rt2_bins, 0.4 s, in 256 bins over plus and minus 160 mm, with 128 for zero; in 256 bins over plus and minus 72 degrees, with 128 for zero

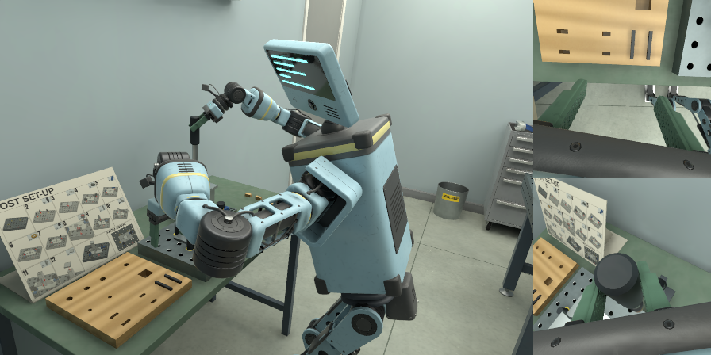R 647 -60 378, 56 53 -64, 68 -73 -1, 35. L 379 403 205, 13 -3 -99, -22 -98 0, 79. Base. Camera -217 1086 719, 40 -85 -35, -89 -45 6

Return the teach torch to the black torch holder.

0 187 117 134 128 128 106 255 128 128 128 128 128 128 71 128 128 128
